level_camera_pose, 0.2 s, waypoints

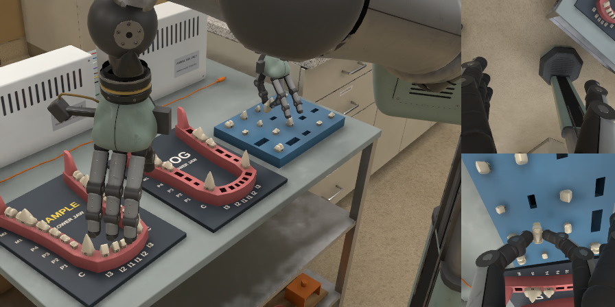R 148 781 1502, 0 100 0, 67 0 -75, 11, tips 0 -16 144, 23 94 136, 0 13 147, -23 93 137. L -107 479 642, 0 100 0, 18 0 98, 126, tips 0 76 145, 23 -74 147, 0 -74 147, -23 -74 147. Base. Camera 882, 3 54 84, 100 -5 0
R537695626500600500567500425011t500500500i500500500m500500500r500500500 L473620411500600500518500598126t500500500i500500500m500500500r500500500 B500500500

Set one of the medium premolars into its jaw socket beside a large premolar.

R530694617500600501554501416000t500502499m500496498
